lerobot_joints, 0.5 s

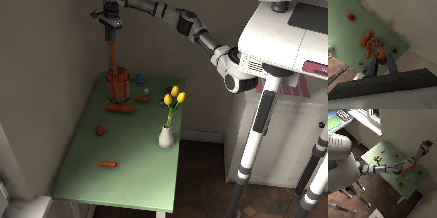R joints 36 102 -82 51 -80 97 -54, 907 -85 337, 7 12 -99, 95 -31 3, 24. Torso joints 678. Base. Camera 60 1077 1161, 32 -68 -67, -89 -45 3
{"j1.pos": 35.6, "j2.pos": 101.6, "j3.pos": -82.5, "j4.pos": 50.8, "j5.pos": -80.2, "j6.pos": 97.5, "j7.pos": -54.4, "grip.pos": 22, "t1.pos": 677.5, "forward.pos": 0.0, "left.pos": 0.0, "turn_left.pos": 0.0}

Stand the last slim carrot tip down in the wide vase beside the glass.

{"j1.pos": 38.5, "j2.pos": 94.8, "j3.pos": -85.9, "j4.pos": 57.8, "j5.pos": -83.6, "j6.pos": 90.0, "j7.pos": -52.0, "grip.pos": 17, "t1.pos": 677.6, "forward.pos": 0.0, "left.pos": 0.0, "turn_left.pos": 0.0}
